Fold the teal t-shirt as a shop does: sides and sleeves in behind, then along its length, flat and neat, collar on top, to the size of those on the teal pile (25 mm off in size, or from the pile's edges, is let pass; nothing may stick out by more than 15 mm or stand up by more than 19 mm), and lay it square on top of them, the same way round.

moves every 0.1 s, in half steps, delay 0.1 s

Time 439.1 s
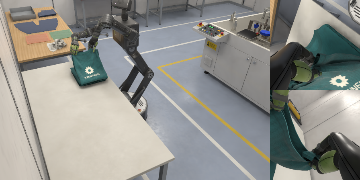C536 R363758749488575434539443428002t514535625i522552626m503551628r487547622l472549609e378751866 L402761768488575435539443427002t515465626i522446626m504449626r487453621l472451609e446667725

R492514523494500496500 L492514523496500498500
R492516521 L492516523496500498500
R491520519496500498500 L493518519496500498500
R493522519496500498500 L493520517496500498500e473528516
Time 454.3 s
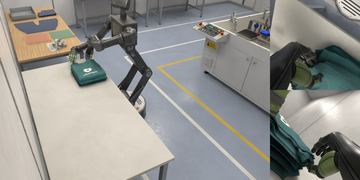C536 R346798781497555417528421446029t515525624i521568625m504569625r488569622l472571609e395776878 L386798798497555417528420447029t515475624i521431625m504431625r488431621l473429609e419738756

B500479500
hold
hold
hold
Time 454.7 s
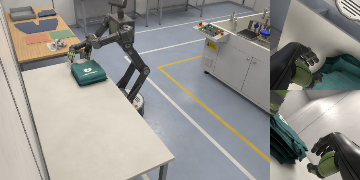C536 R342798789497555416528420447028t515525624i521568625m504569625r488569622l472571609e390776887 L382799806497555416528420447029t515475624i521431625m504431625r488431621l473429609e415738764

hold
hold
hold
hold
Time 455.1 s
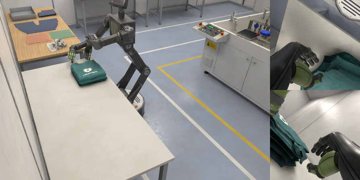C536 R343798788497555417528420446028t515525624i521568625m504569625r488569622l472571609e391776886 L382798805497555416528420447029t515475624i521431625m504431625r488431621l473429609e415738764

hold
hold
hold
R502480500504500502500t500490500i500510500m500509500r500510500l501510500 L502480500506500504500t500510500i500490500m500490500r500490500l500491500e503504488
